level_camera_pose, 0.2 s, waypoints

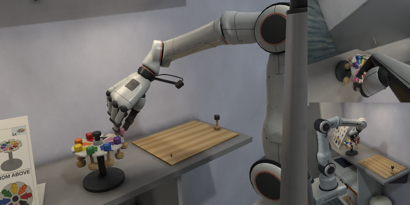R -141 302 833, -37 88 28, -60 0 -80, 6, tips 21 48 177, 22 87 178, 9 63 90, -14 61 79, -31 60 72. Base. Camera 469, -2 26 97, 100 10 0
R465576458463588528440500420006t500500500i500500500m500500500r500500500l500500500 B500500500

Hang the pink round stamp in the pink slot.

R462576456463588528440500420000t502520494i503480494m500501499l501500500
